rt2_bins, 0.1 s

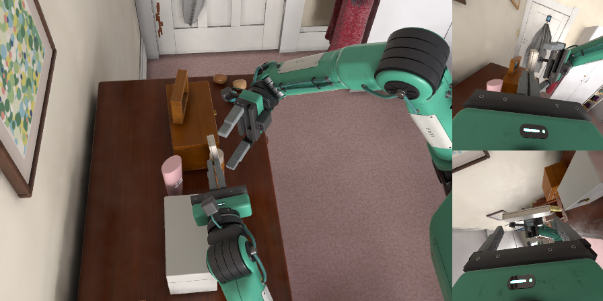R 607 -260 1412, 53 85 -7, -15 1 -99, 110. L 639 -220 1406, 13 -99 -1, -98 -13 14, 3. Camera 645 340 2246, -3 -58 -81, -100 4 1

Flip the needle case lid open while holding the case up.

0 131 132 127 128 128 128 0 128 128 128 128 128 128 254
